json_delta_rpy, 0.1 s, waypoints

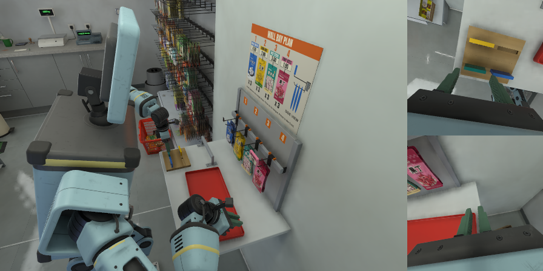R 449 -236 971, 76 0 -64, 0 -100 1, 14. L 290 366 886, 8 0 -100, 1 -100 0, 68. Base. Camera 207 -622 1674, 24 77 -59, 96 -29 0

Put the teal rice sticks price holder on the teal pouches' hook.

{"right": {"position": {"x": 0.5, "y": 0.9, "z": 0.6}}, "left": {"position": {"x": 0.0, "y": 0.0, "z": -20.0}, "rotation": {"roll": -0.1, "pitch": -0.3, "yaw": -0.2}, "grip": 0.63}, "base": {"forward": 0.4, "left": -0.2, "turn_left": 0.0}}
